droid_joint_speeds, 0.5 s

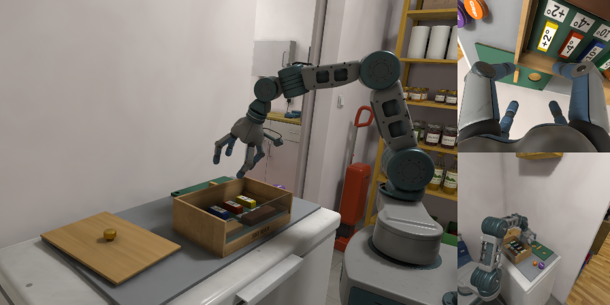R joints 79 -95 17 94 11 47 -45, 569 -80 164, 38 -3 -93, 58 78 21, 101, tips 0 -59 158, 60 0 158, 0 61 158, -61 0 158. Torso joints 573. Base. Camera 75 836 465, 48 -84 -25, -86 -50 6

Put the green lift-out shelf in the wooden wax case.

[-0.40, 0.81, 0.68, -0.91, -0.18, 0.53, 0.20, 0.64, 0.000, 0.040, 0.000, -0.037, 0.000, 0.000, 0.000, -0.036, 0.000, 0.036, 0.000, 0.000, 0.000, 0.000, 0.000, 0.000]
